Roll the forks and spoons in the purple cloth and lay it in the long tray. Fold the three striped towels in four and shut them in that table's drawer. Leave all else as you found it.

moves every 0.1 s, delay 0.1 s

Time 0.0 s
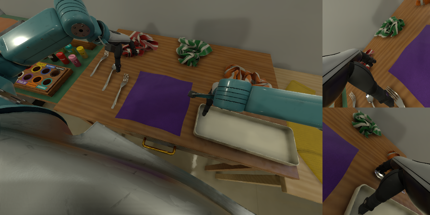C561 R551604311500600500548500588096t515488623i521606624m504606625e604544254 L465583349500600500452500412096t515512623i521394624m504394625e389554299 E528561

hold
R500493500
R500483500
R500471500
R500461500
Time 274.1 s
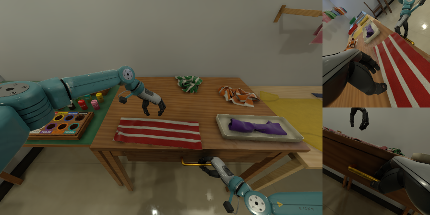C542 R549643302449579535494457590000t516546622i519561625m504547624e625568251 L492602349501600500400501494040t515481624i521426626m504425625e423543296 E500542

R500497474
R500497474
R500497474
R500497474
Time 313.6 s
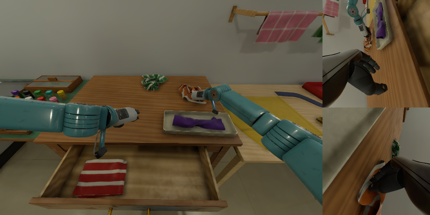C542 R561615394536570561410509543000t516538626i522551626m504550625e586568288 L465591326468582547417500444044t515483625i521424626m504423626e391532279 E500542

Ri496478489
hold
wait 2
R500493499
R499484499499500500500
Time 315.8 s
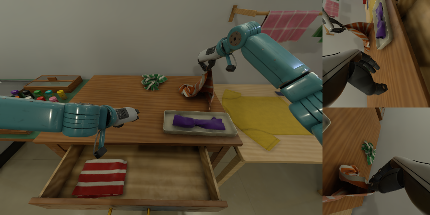C542 R557559387533580550415502553000t516539626i522551626m506550625e592544292 L465590326468582547417500444044t515483625i521424626m504423626e391531278 E500542

R497465496500503503500
R496466496500503503500
R496466496500504503500
R496465496500504502500
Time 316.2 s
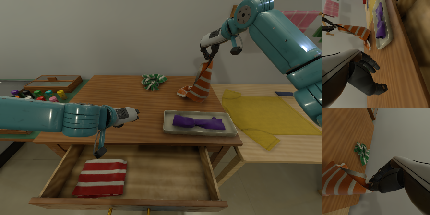C542 R556545385531582549417498556000t516539626i522551626m506550625e589536293 L465590326468582547417500444044t515483625i521424626m504423626e391531278 E500542

R496465496500503502500
R496465496500503503500
R496466496500504503500
R495466496500504503500e488475499
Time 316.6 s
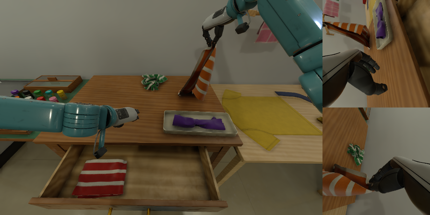C542 R554530384530583547421495561000t516539626i522551626m506550625e585528293 L465590326468582547417500444044t515483625i521424626m504423626e391531278 E500542

R495466496500503502500e488472497
R495466496500503502500e485474497 Le500497500
R497474497500503502500
R498482498
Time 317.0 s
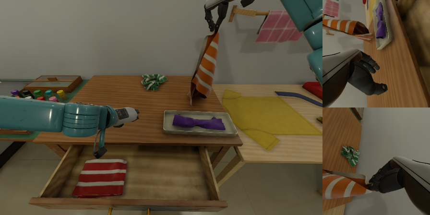C542 R552516382530584545424492564000t516539626i522551626m506550625e580517292 L465590326468582547417500444044t515483625i521424626m504423626e391531278 E500542

R499492499
hold
hold
hold
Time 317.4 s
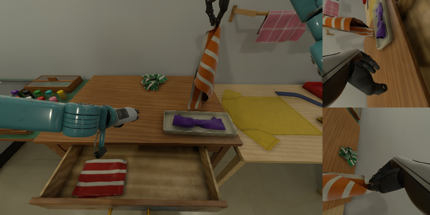C542 R552513381529584545424492565000t516539626i522551626m506550625e577514292 L465590326468582547417500444044t515483625i521424626m504423626e391531278 E500542

hold
hold
hold
hold
